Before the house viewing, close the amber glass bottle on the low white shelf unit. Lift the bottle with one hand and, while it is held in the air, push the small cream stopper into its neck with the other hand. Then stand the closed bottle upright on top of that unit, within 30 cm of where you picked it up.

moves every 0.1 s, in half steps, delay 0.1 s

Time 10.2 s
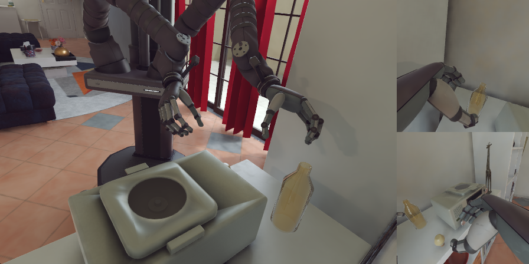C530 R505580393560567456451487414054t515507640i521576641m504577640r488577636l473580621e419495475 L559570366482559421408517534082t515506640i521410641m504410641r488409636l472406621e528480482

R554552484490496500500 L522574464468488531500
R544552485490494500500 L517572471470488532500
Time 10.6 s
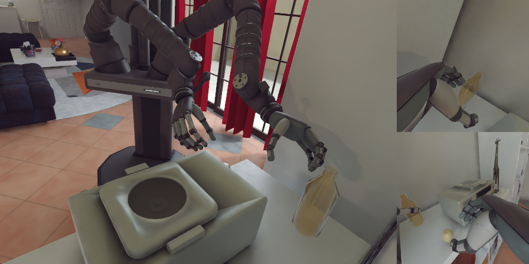C530 R513589390561565455454483413054t515507640i521576641m504577640r488577636l473580621e426504475 L562581360478543412404505527082t515506640i521410641m504410641r488409636l472406621e535492477

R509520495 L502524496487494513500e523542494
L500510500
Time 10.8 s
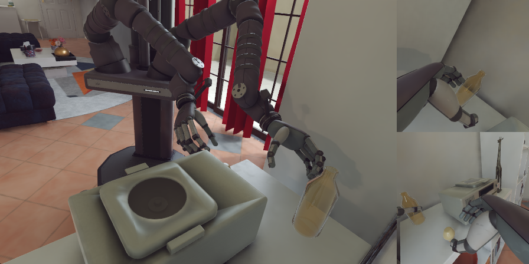C530 R514592389561564454455481413054t515507640i521576641m504577640r488577636l473580621e429509474 L563585359478535409403500523082t515506640i521410641m504410641r488409636l472406621e539499476

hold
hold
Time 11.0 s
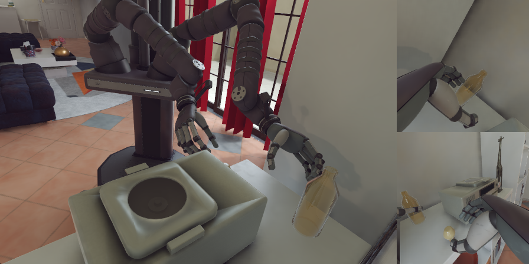C530 R515593389561564454455480413054t515507640i521576641m504577640r488577636l473580621e430509474 L563585359478534409403500523082t515506640i521410641m504410641r488409636l472406621e540500476

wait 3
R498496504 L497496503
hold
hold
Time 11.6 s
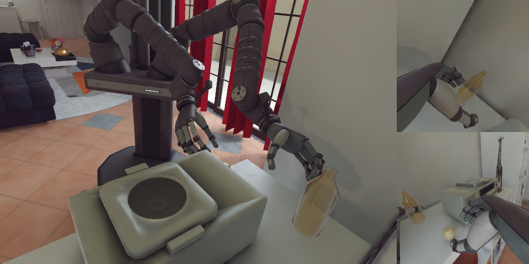C530 R515592389561564454455480413054t515507640i521576641m504577640r488577636l473580621e430509474 L563585359478535409403500523082t515506640i521410641m504410641r488409636l472406621e540500476

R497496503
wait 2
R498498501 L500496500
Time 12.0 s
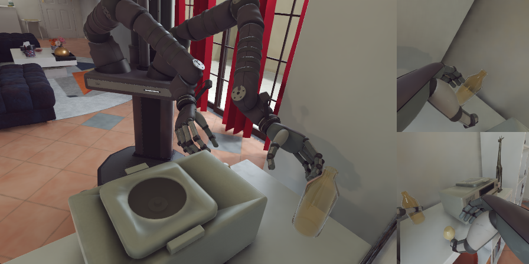C530 R514592389561564454455481413054t515507640i521576641m504577640r488577636l473580621e430509474 L563585359478535409403500523082t515506640i521410641m504410641r488409636l472406621e540500476

R503502497 L514502489497494500500
R508508491 L531508472496488501500
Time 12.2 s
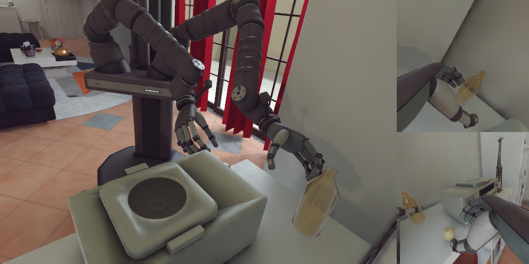C530 R515592389561564454455480413054t515507640i521576641m504577640r488577636l473580621e430509474 L563585358479534408403500522082t515506640i521410641m504410641r488409636l472406621e540501475

R514514486 L540516454494482502500
R515516483 L543520442493480501500
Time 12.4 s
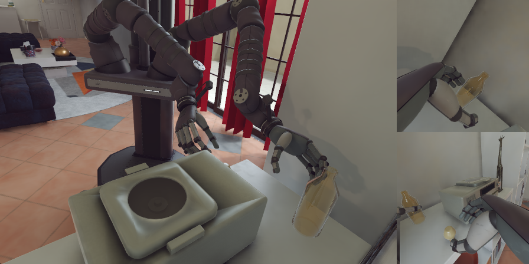C530 R515593388561565454455481413054t515507640i521576641m504577640r488577636l473580621e430510474 L566586356482533407402500519082t515506640i521410641m504410641r488409636l472406621e540502474

R516516485497500500500 L528522433493480501500
R516518485 L516522428494480499500t500499500r500502500l500503500
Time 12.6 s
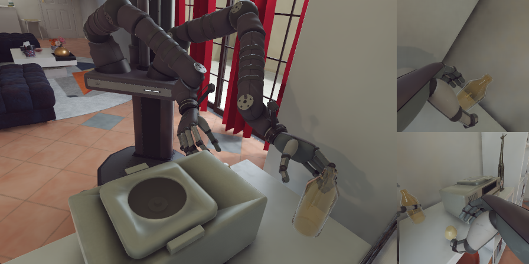C530 R517595386561565454455481413054t515507640i521576641m504577640r488577636l473580621e431513474 L570588350487531406401500513082t515506640i521410641m504410641r488409636l472406621e539507470

R519518485 L500520428t500493501i500504500m500502500
R519518485 L496518431t500495500m500505500r500504500l500504500
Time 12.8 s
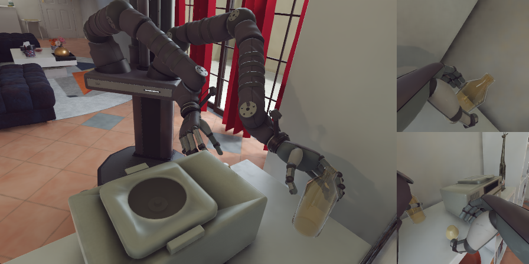C530 R519597385561564453455480413054t515507640i521576641m504577640r488577636l473580621e433516474 L572590343493529405400500508081t515506640i521410641m504410641r488410636l472408621e537513465

R520518486 L496516441i500505500r500504500l500503500
R518518488 L495512450t500492500i500505500r500506500l500505500
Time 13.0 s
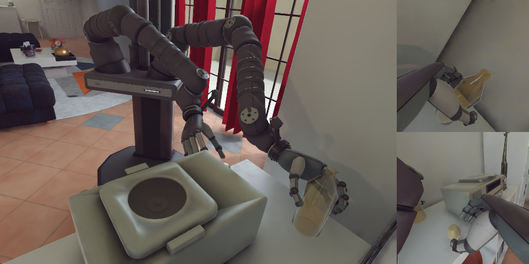C530 R520599383561564453455480413054t515507640i521576641m504577640r488577636l473580621e434519474 L572592337494529405400500506073t515501640i521413641m504414641r488412636l472410621e534519461

R516516487 L496510460t500497500i500504500m500504500l500504500
R512514490t500501500r500498500l500497500 L495506468t500497500i500505500m500505500r500505500l500505500
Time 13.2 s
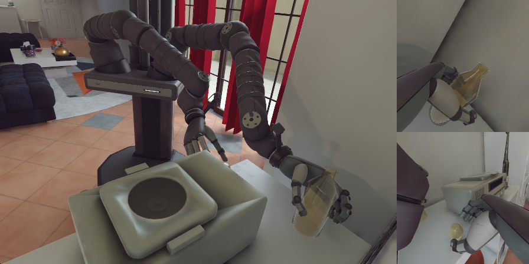C530 R523601382561564453455480413054t515507640i521576641m504577640r488577636l473580621e436525474 L571594332494529405400500506065t515496640i521417641m504416641r488417636l472414621e531525457

R509510492t500508500i500496500m500498500 L495504478i500505500m500505500r500505500l500505500
R506506495t501519498i500490498m500496499 L499502486t500498500i500505500m500505500r500505500l500505500
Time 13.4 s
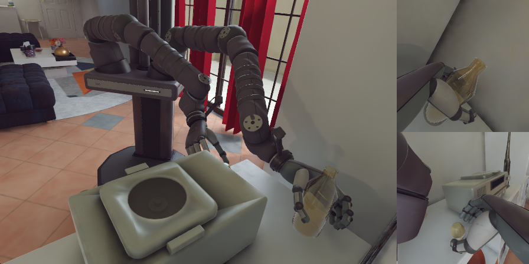C530 R524602381561564453455480413053t515508640i521576641m504576640r488576636l473578621e437526474 L571594330494529405400500506062t515496640i521420641m504419641r488419636l472416621e530526456

Rt502528495i499485497m500493499 Lt499500500i500501500m500501500r500505500l500505500
Rt501520496m500494499r500496500l500496500 Lt500496500i500502499m500500499
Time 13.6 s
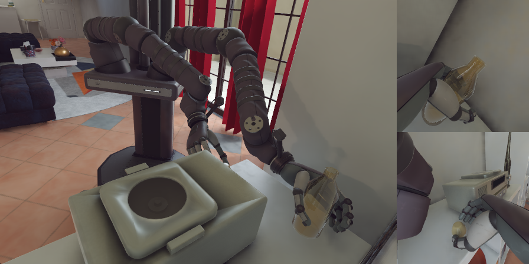C530 R524603380561564453455479413031t516524638i521568639m504572639r488575636l473577621e438529474 L571595328494529405400500506059t515496640i521423641m504422641r488423636l473420621e528529455

Rt499484501i500506501m500503501r500499500l499500500 L497498500t500494499i500504499m500502499r500504500l500504500
Rt499496501i500500501m500501501r500495500l500495500 Lt500494500r500504500l500504500
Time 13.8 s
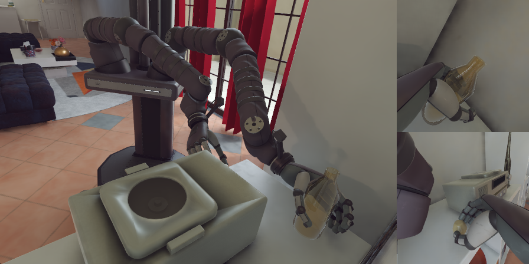C530 R524603380561564453455479413029t516525638i521569640m504570639r488573636l473575621e438529474 L571595328494529405400500506056t515494640i521424640m504421640r488425636l473422621e528529455

Rt500514497i500493499m500497500r500494500l500494500 Lt500496500i500503500m500503500
Rt502533492i499483496m500491498r500494500 Lt500497500i500503500m500503500r500503500l500503500
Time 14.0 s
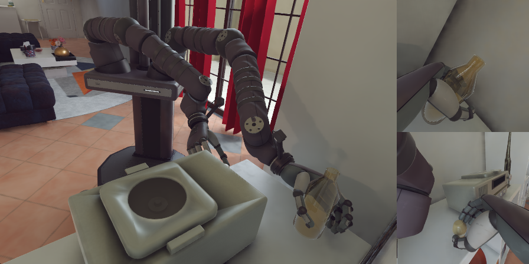C530 R524603380561564453454479413031t515523639i521568640m504570640r488569636l473572621e438529474 L571595328494529405400500506049t515489640i521427640m504424640r488428636l473425621e528529455

Rt502528491i499484495 Lt500496500i500503500m500503500r500503500l500503500
Rt501521494m500491497r500497500l500497500 Lt500495500i500504500m500503500r500503500l500501500
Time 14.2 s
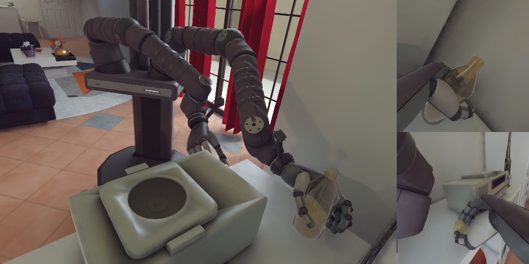C530 R524603380561564453455479413028t516526638i520569640m504570640r488567636l473570621e438529474 L571595328494529405400500506046t515488640i521428640m504425640r488429636l472426621e528529455

Rt502523493i500482495m501489497 Lt500494499i500504500m500504500r500503500
Rt502527491i500481494 Lt500492499i500506500m500505500r500504500l500501500
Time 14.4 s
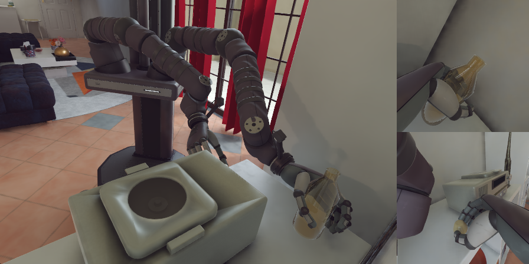C530 R524603380561564453455479413027t516526639i521568640m504569640r488565636l473568621e437529474 L571595328494529405400500506039t516484639i521432640m504428640r488432636l472426621e528529455

Rt502529490i499481494 Lt500491499i500506499m500506500r500505500l500501500
Rt502531489i498479493m500487496r500498500l500498500 Lt500491499i500507499m500506500r500505500
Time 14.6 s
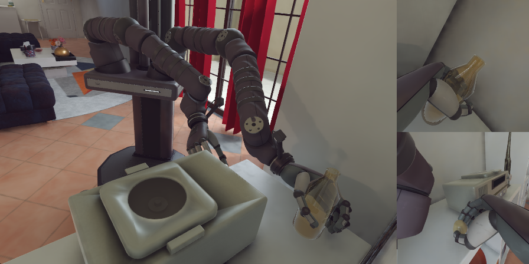C530 R524603380561564453455480413027t516526639i521568640m504569640r488564636l473567621e437529474 L571595328494529405400500506030t516479639i521436640m504432640r488435636l472426621e528529454

Lt500491499i500507499m500506500r500505500
Rl500498500 Lt500491498i500506499m500505499r500505500
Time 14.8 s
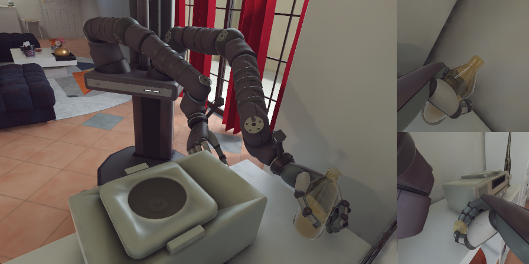C530 R524602380561564453455480413027t516526639i521567640m504569641r488563636l473566621e437529474 L571595328494529405400500506022t516475638i521440639m504436640r488438636l472426621e528529454

Lt500490498i500506499m500505499r500504500
Lt500490498i500506499m500504499r500503500l500502500
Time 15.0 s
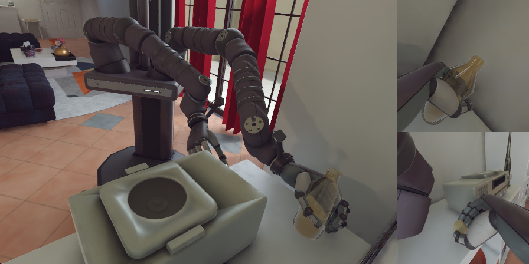C530 R524602380561564453455480413027t516526639i520567640m504569641r488562636l473565621e437529474 L571595328494529405400500506019t516473638i521441639m504438639r488441636l472425621e528529454

L501496504t500490498m500503500r500502500
Lt500489498i499505499m500502500l500503499
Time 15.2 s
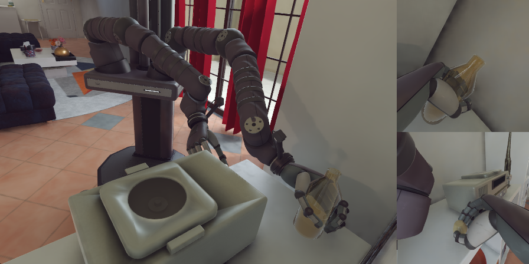C530 R524602380561564453455479413027t516526639i520567640m504569641r488562636l473565621e437529474 L571595328494529405400500506016t516473638i521442639m504441639r488442636l472425621e528529455

Lt500488498i499506499
hold
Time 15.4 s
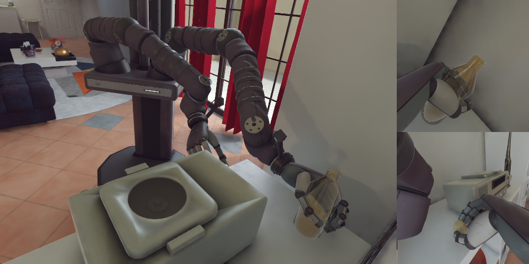C530 R524602380561564453455479413027t516526639i520567640m504569641r488562636l473565621e437529474 L571595328494529405400500506015t516472637i521442639m504442639r488443636l472426621e528529455

Lt501487497i500507498m500501499
Lt501486497
R497486505 L497486503t501485497m500501500
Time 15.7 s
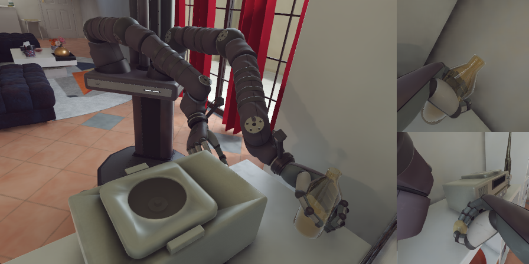C530 R524602380561564453455479413027t516526639i520567640m504569641r488562636l473565621e437529474 L571595328494529405400500506014t516472637i521443638m504443638r488443636l472426620e528529455

R492462509 L497466503t501484496i499507498m500501500
R483430514502500499500 L492440506
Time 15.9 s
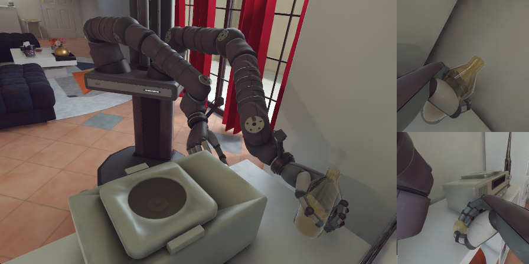C530 R524601380561564453455480413027t515526639i520567640m504569641r488562636l473565621e437526474 L571594328494529405400500506013t515471637i521444638m504444638r488443636l472425620e529527455

R475402520 L487418516500502500500t502483496i499508498m500501500l501504500
R471386524506502498500 L474418529498508501500
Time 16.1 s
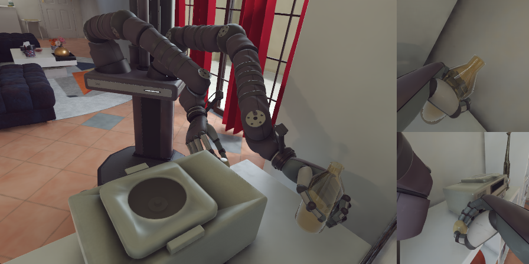C530 R523596381561564453455480413027t515526639i520567640m504569641r488562636l473565621e436523474 L571589328494529404400500506012t515471637i520444638m504444638r488443636l472426620e529525456

R470380527509504495500 L463430543497520500500t502482495i500509497m500501499l500504500
R470378527512506493500 L451452558497528500500
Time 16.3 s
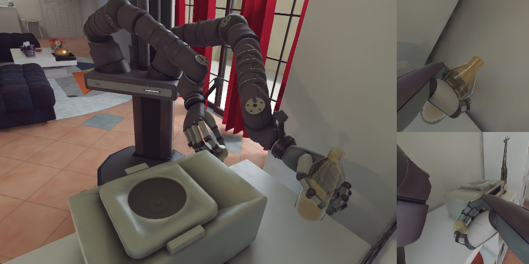C530 R520586383561564454454482413027t515526639i520567640m504569641r488562636l473565621e432514474 L568582331492528404400500509012t515471637i520444638m504445638r488443636l472426621e530518458

R469380528512506493500 L442472565496534501500t503480494i499509497m500501499
R469380528512504493500 L436484570496534501500
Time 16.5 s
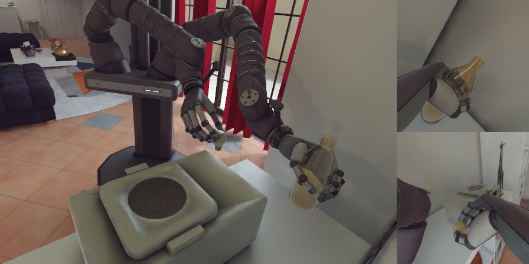C530 R517573386562564455451487414027t515526639i520567640m504569641r488562636l473565621e424502474 L562578337481527406402500520010t515470636i521445637m504445637r488443636l472426621e534509465

R467380529512504493500 L433490570496534501500
R469380528512504493500 L433492570496534501500t502480494i500510497m500501500l501505500e545478562
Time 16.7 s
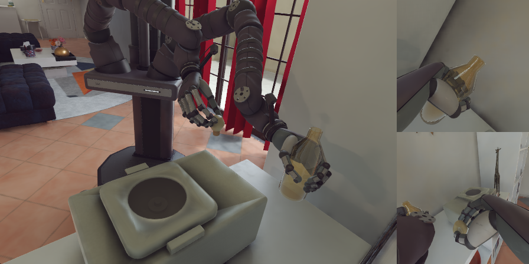C530 R515565388563565456450490414027t515526639i520567640m504569641r488562636l473565621e422498475 L558577342474526407404500527009t516469636i520445637m504446637r488443636l472426621e536507468

R471380528513504494500 L435492569496536501500t502479494e544484560
R488382520513506494500 L435492569496536501500
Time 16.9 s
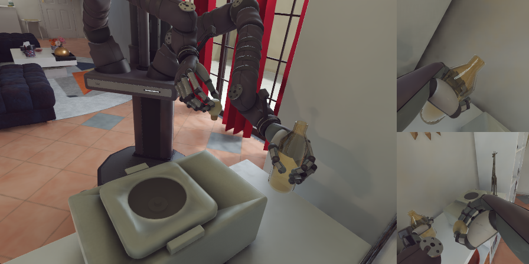C530 R513555390563565458449494414027t515526639i520567640m504569641r488562636l473565621e416492476 L552577348465525410407500536008t516469636i520445637m504446637r488443636l472427621e539504473

R513386507512506493500 L435492569496536501500
R548406489512504493500 L435492569496534501500
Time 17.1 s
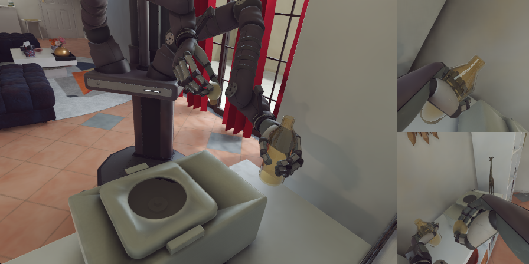C530 R512542392564565459446500416027t515526639i520567640m504569641r488562636l473565621e412487478 L544576355453524415413501548008t515469636i521445637m504446637r488443636l472427621e544501481

R578436473511504494500 L435494569496534501500
R588466465 L436494567496534501500
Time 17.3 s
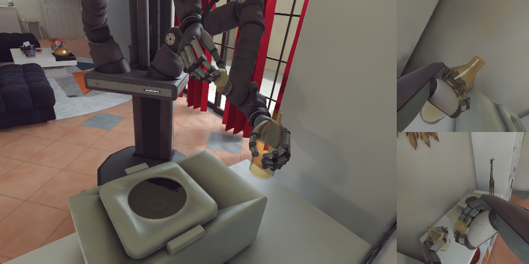C530 R517536391564566461446503416027t515526639i520567640m504569641r488562636l473565621e414488478 L539576360447523418416501555008t515469636i521445637m504446637r488443636l472427621e545501483

R576486469503502497500 L435494566496536501500
R550498480 L436494565496534501500
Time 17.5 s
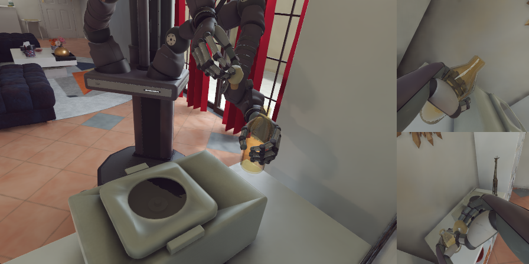C530 R526534387564566462445506417027t515526639i520567640m504569641r488562636l473565621e426499477 L532576367437521425424501565008t515469636i521445637m504446637r488443636l472427621e548500489

R525508490 L441492561496532501500
R509512495 L451492550496526501500
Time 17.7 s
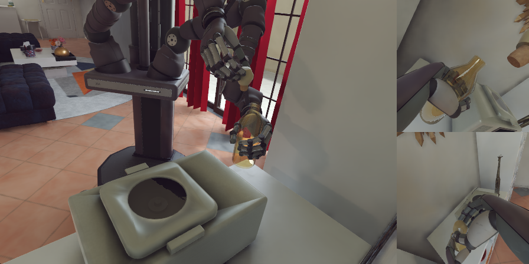C530 R529534385564566462445506417027t515526639i520567640m504569641r488562636l473565621e429502478 L528575372431521430429502570008t515469636i521445637m504447637r488443636l472427621e549499491

R502512499 L463494537497518500500
R498508501 L478496523498512501500
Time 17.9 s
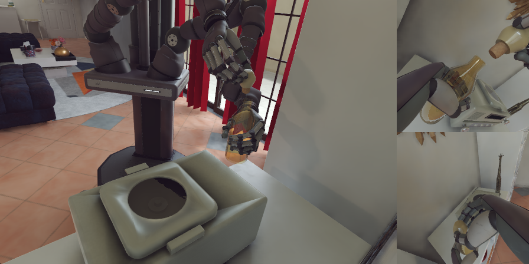C530 R530536385565566462445506417027t515526639i520567640m504569641r488562636l473565621e431504478 L523575376426520435435503576008t515469636i521445637m504447637r488443636l472427621e551499494

R497504503499500498500
hold
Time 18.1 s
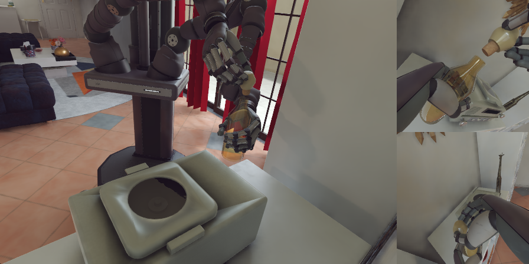C530 R530537385565566462445506417027t515526639i520567640m504569641r488562636l473565621e431504478 L521575378424519438437502578008t515469636i521445637m504447637r488443636l472427621e551499495

L497496503
R498498504
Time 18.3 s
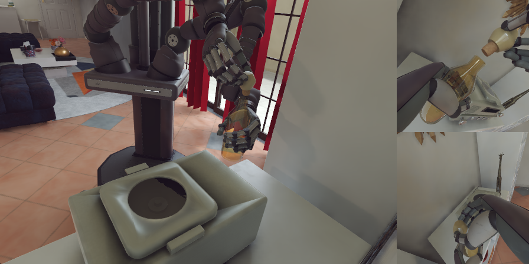C530 R530537385565565461445506417027t515526639i520567640m504569641r488562636l473565621e431504478 L521575378424519438437502578008t515469636i521445637m504447637r488443636l472427621e551499495

R498498504 Lt503479494i499510498l500505499
hold
hold
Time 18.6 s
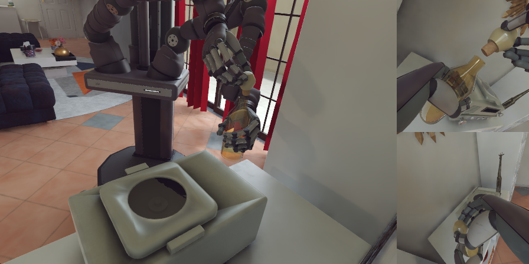C530 R530537385565565461445506417027t515526639i520567640m504569641r488562636l473565621e431504478 L521575378424519438437502578009t516469636i520445638m504447637r488443636l472427621e551499495

R497498505
hold
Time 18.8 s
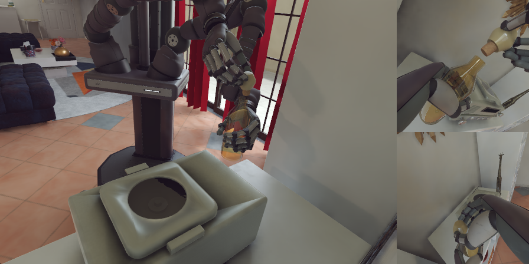C530 R530537385565565461445506417027t515526639i520567640m504569641r488562636l473565621e431504478 L521575378424519438437502578009t516469636i520444638m504446637r488443636l472428620e551499495

L500498503500500497500
hold
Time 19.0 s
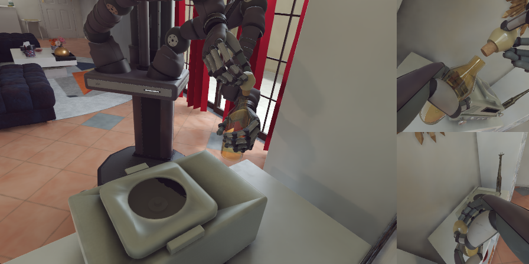C530 R530537385565565461445506417027t515526639i520567640m504569641r488562636l473565621e431504478 L521575378424519438437502578009t516469636i520444638m504447637r488443636l472428620e551499495

hold
Rt502531489i500480494m501487495
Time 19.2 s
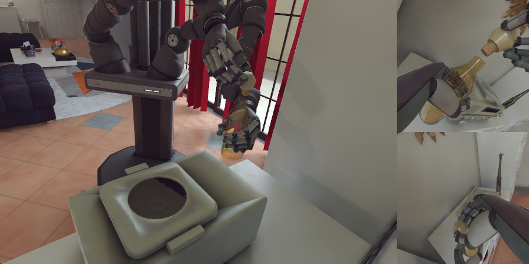C530 R530537385565565461445506417027t515526639i520567640m504569641r488562636l473565621e431504478 L521575378424519438437503578009t516469636i520444638m504447637r488443636l472428620e551499495

hold
R498498504502500506500
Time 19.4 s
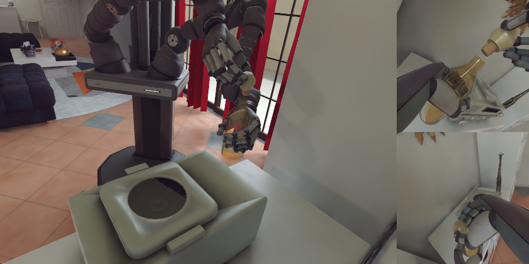C530 R530537385565565461445506417027t515526639i521567640m504569641r488562636l473565621e431504478 L521575378424519438437503578009t516469636i520444638m504447637r488443636l472428620e551499495

R497500505505498509500
R498504507
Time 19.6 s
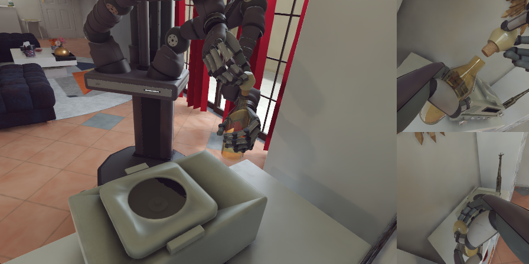C530 R530537385565566462445506417027t514526639i522566641m505569641r488562636l473565621e431504478 L521575378424519438437503578009t516469636i520444638m504447637r488443636l472428620e551499495

R497508505
R498508504
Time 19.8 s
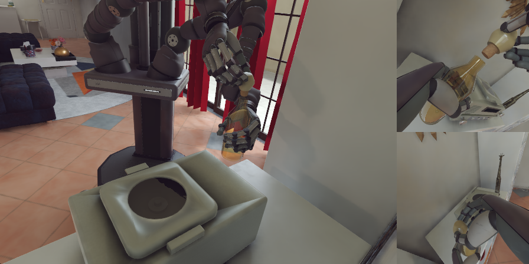C530 R530538385563569463445505417027t514526639i522566641m505569641r488562636l473565621e432505478 L521575378424519438437503578009t516469636i520444638m504447637r488443636l472428620e551499495

R497508503
R496506501
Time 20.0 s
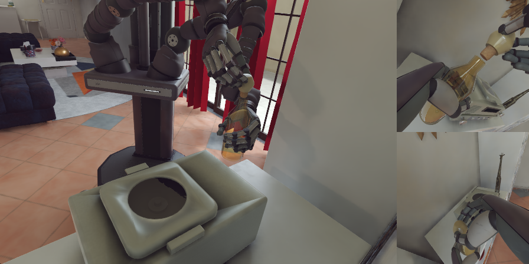C530 R530538385563569464445505416027t514526639i522566641m505569641r488562636l473565621e432505478 L521575378424519438437503578009t516469636i520444638m504447637r488443636l472428620e551499495

R494504499t504532488i498481493
R494502499495500504500
